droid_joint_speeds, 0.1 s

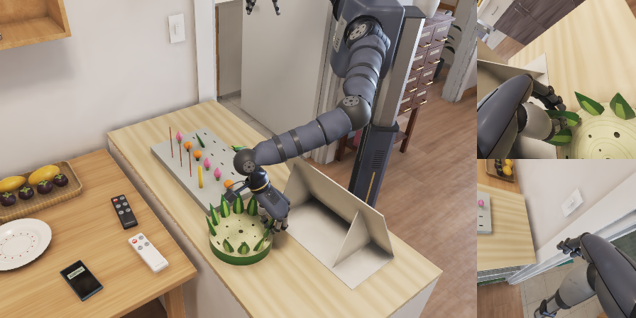R joints 145 56 -112 136 92 -78 78, 402 -181 455, 0 0 -100, 100 0 0, 96, tips 15 -12 123, 21 106 124, 4 106 125, -13 107 122, -28 104 102. L joints 42 73 -57 59 69 -97 131, 356 670 106, 4 -18 -98, 85 -51 13, 6, tips 16 -36 124, 24 -57 125, 7 -58 125, -10 -41 61, -22 -40 55. Torso joints 822. Base. Camera 412 1485 959, 4 -80 -60, -100 -6 2

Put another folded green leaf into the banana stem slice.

[0.00, 0.00, 0.00, 0.00, 0.00, 0.00, 0.00, 0.00, 0.000, 0.000, 0.000, 0.000, 0.000, 0.000, 0.000, 0.000, 0.000, 0.000, 0.000, 0.000, 0.000, 0.000, 0.000, -0.04, -0.01, 0.00, 0.00, 0.01, 0.04, 0.02, 0.98, 0.000, 0.000, 0.000, 0.000, 0.000, 0.000, 0.000, 0.000, 0.000, 0.000, 0.000, 0.000, 0.000, 0.000, 0.000, 0.000, 0.000, 0.000, 0.00]
